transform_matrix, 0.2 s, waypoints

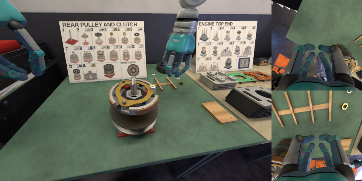R 450 -204 114, -1 0 -100, -80 -60 0, 20, tips 0 -17 123, 17 0 123, 0 17 123, -17 0 123. L 371 181 188, -1 -1 -100, 99 -13 0, 18, tips 0 15 123, 15 0 123, 0 -16 124, -15 0 123. Base. Head -9 38. Camera 162 -14 272, 78 -13 -62, -16 -99 0
right matrix: 0.601 -0.799 -0.006 0.450 -0.799 -0.601 0.005 -0.204 -0.007 0.002 -1.000 0.114; gripper: 0.020; thumb: 0.000 -0.017 0.123; index: 0.017 0.000 0.123; middle: 0.000 0.017 0.123; ring: -0.017 0.000 0.123
left matrix: 0.135 0.991 -0.005 0.371 0.991 -0.135 -0.008 0.181 -0.008 -0.004 -1.000 0.188; gripper: 0.018; thumb: 0.000 0.015 0.123; index: 0.015 0.000 0.123; middle: 0.000 -0.016 0.124; ring: -0.015 0.000 0.123
base: 0.000 0.000 0.000
head: -0.163 0.664

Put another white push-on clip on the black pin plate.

right matrix: 0.573 -0.820 0.000 0.483 -0.820 -0.573 -0.001 -0.239 0.001 0.000 -1.000 0.093; gripper: 0.021; middle: 0.000 0.018 0.123
left matrix: 0.135 0.991 -0.005 0.371 0.991 -0.135 -0.007 0.181 -0.008 -0.004 -1.000 0.188; index: 0.015 0.000 0.124; ring: -0.016 0.000 0.122
